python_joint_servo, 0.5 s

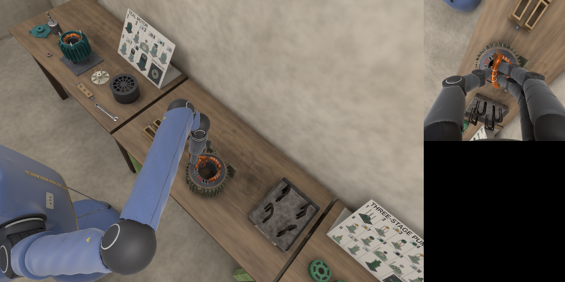R joints 139 25 -126 98 -73 41 110, 762 -149 303, 1 0 -100, 70 71 0, 9, tips 0 -16 176, 15 15 178, -15 15 178. Torso joints 483. Base. Camera 515 -570 1360, 28 38 -88, 88 -46 8
arm.servo_j([2.426, 0.434, -2.201, 1.708, -1.268, 0.714, 1.919])
arm.gripper.move(0.009)
arm.move_thumb(0.000, -0.016, 0.176)
arm.move_index(0.015, 0.015, 0.178)
arm.move_middle(-0.015, 0.015, 0.178)
torso.move(0.483)
base.move(0.000, 0.000, 0.000)

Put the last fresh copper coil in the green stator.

arm.servo_j([2.390, 0.505, -2.191, 1.735, -1.306, 0.653, 2.332])
arm.gripper.move(0.000)
arm.move_thumb(0.000, 0.003, 0.168)
arm.move_index(0.015, -0.001, 0.171)
arm.move_middle(-0.015, 0.000, 0.171)
torso.move(0.482)
